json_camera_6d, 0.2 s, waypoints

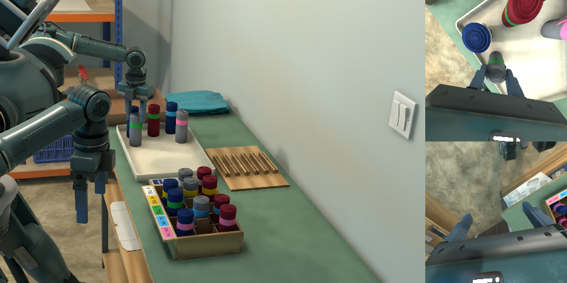R -239 119 1292, -6 91 40, 12 -39 91, 110. L -257 -80 2186, -5 92 40, 91 20 -35, 41. Base. Camera 921, 6 -91 -40
{"right": {"position": [-0.239, 0.119, 1.292], "rotation": [-0.991, -0.104, 0.089, 0.123, -0.391, 0.912], "gripper": 0.110}, "left": {"position": [-0.257, -0.080, 2.186], "rotation": [0.401, -0.346, 0.848, 0.915, 0.202, -0.350], "gripper": 0.041}, "base": [0.000, 0.000, 0.000]}

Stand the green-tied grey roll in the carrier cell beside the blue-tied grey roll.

{"right": {"position": [-0.239, 0.119, 1.292], "rotation": [-0.991, -0.104, 0.089, 0.123, -0.391, 0.912], "gripper": 0.110}, "left": {"position": [-0.256, -0.088, 2.181], "rotation": [0.402, -0.346, 0.848, 0.915, 0.201, -0.351], "gripper": 0.032}, "base": [0.000, 0.000, 0.000]}
